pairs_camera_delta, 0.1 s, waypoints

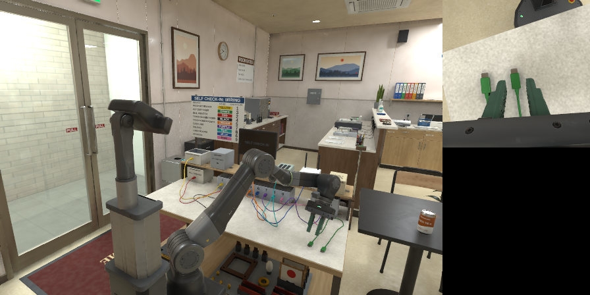R 396 361 1054, -38 91 -16, -72 -18 67, 27. Base. Camera 656, 2 -97 -24

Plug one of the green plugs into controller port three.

position x=-6 y=+17 z=-5 rotation rx=+0.0 ry=-0.6 rz=-0.4 | base forward=+0 left=+0 turn_left=+0.0
